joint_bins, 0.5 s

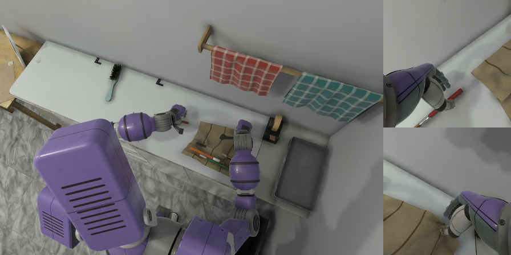R joints 43 21 -25 90 20 -66 28, 563 -151 845, 1 14 -99, 100 -1 0, 25, tips 15 27 124, 21 67 125, 4 67 125, -13 67 121. L joints 66 38 -72 97 22 -65 64, 530 131 840, 1 1 -100, -100 1 -1, 32, tips 15 -23 124, 21 -70 125, 4 -70 125, -13 -71 121. Torso joints 484. Base. Camera 144 -190 1965, 30 21 -93, 39 -92 -8

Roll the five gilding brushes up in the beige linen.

108 141 137 166 132 120 135 69 128 128 128 128 128 128 128 128 128 128 128 128 125 119 127 163 110 91 149 85 128 128 128 128 128 128 128 128 128 128 128 128 128 128 128 128
